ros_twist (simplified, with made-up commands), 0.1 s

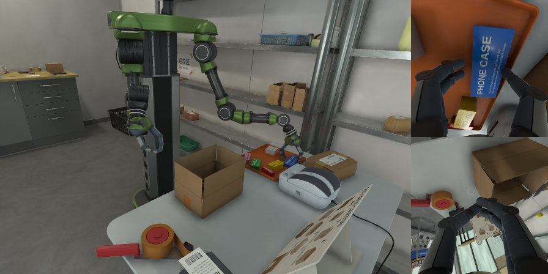R 509 -273 257, 45 38 -81, -20 92 33, 0, tips 0 -4 144, 12 3 146, -12 6 146. L 558 543 32, 3 1 -100, 95 30 3, 66, tips 0 49 145, 12 -35 146, -12 -35 146. Base. Camera 1298 -577 666, -76 52 -39, 55 84 4

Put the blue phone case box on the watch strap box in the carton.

right_twist: {linear: {x: 0.000, y: 0.000, z: 0.000}, angular: {x: 0.00, y: 0.00, z: 0.00}}
right_gripper: {position: 0.000}
right_thumb: {thumb_x: 0.000, thumb_y: 0.000, thumb_z: 0.000}
right_index: {index_x: 0.000, index_y: 0.000, index_z: 0.000}
right_middle: {middle_x: 0.000, middle_y: 0.000, middle_z: 0.000}
left_twist: {linear: {x: 0.001, y: 0.001, z: 0.010}, angular: {x: 0.00, y: 0.00, z: 0.00}}
left_gripper: {position: 0.050}
left_thumb: {thumb_x: 0.000, thumb_y: 0.000, thumb_z: 0.000}
left_index: {index_x: 0.000, index_y: -0.028, index_z: 0.008}
left_middle: {middle_x: 0.000, middle_y: -0.025, middle_z: 0.004}
cmd_vel: {linear: {x: 0.000, y: 0.000}, angular: {z: 0.00}}
